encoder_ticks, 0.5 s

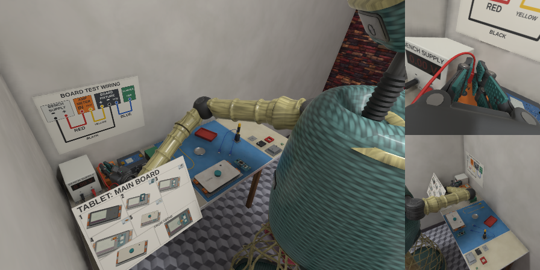R joints 74 27 72 91 -12 87 114, 923 -99 115, 95 -31 -9, -31 -95 0, 11. Torso joints 760. Base. Camera 327 486 853, 18 -79 -59, -97 -25 4
2888,2351,2867,3088,1908,3038,3344,11,760,0,0,2048

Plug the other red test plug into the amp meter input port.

2885,2349,2866,3083,1907,3036,3346,0,760,0,0,2048
